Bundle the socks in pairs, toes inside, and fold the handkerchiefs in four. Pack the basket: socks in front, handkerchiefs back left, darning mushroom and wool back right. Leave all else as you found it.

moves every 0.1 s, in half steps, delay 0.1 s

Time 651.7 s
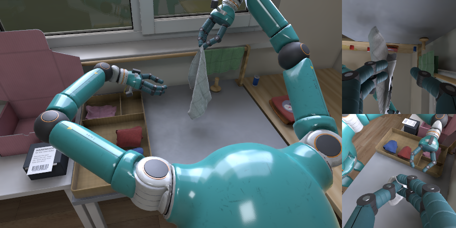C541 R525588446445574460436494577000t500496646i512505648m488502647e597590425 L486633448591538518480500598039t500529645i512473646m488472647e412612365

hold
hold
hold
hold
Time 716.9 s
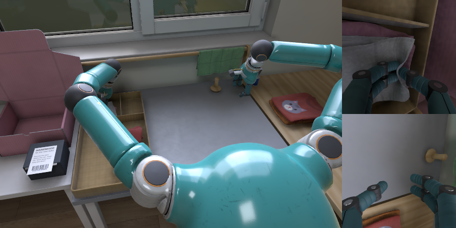C541 R568642453493593537482463591039t500471646i512528647m488528647e644591409 L407669452451587491415450483000t500507643i512492645m488493645e428603384

hold
L500500500
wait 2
L500498500t500494498i500505498m500505499
L498496500t500499500i500500499m500499500
L498494500t500506502i500494501m500494501
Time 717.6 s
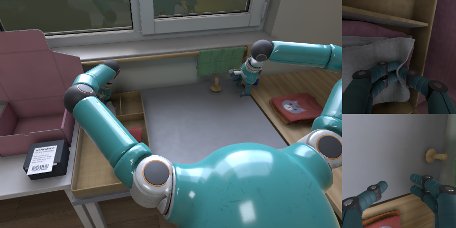C541 R568642453493593537482463591039t500471646i512528647m488528647e644591409 L406669452451587491415450483000t500507643i512492645m488493645e428603384

L498494500t500509502i500493501m500492501
L498496500t500511502i500491502m500491502
L498496500t500507501i500494501m500494501
L498494500i500496501m500496501
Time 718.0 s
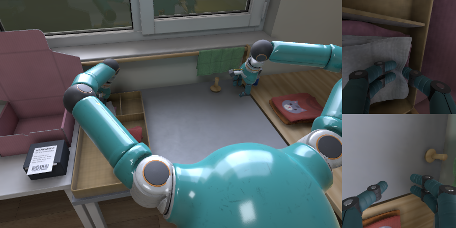C541 R568642453493593537482463591039t500471646i512528647m488528647e644591409 L406668452451587491415450483012t500515645i512486646m488486646e428603384

L498494500t500503500i500497500m500497500
L498496498
L498496500t500503500i500497500m500497500
L498496500
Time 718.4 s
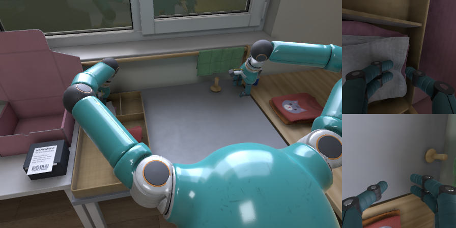C541 R568642453493593537482463591039t500471646i512528647m488528647e644591409 L405667451451587491415450483021t500520645i512482647m488482647e428603383

L498496500
L498496500
hold
L500500500
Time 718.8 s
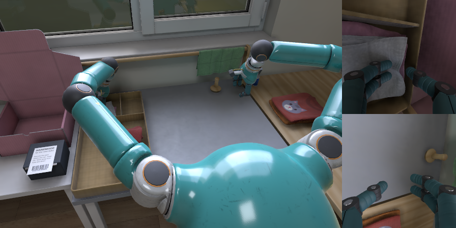C541 R568642453493593537482463591039t500471646i512528647m488528647e644591409 L405666451451587491415450483024t500520645i512480647m488480647e428602383

Lt500502501
L500498500
L502488500
L504476501
L508466499500500498500t500501500
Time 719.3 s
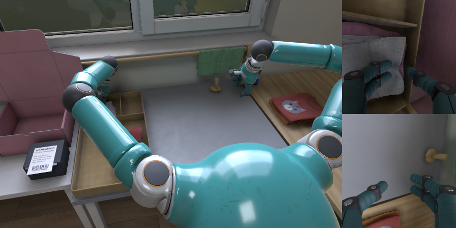C541 R568642453493593537482463591039t500471646i512528647m488528647e644591409 L405664451451587491415450483025t500522646i512480647m488480647e428602383

L514460498501500496500
L518460499501500494500
L520460499501500492500t500499500
L525464498502500490500
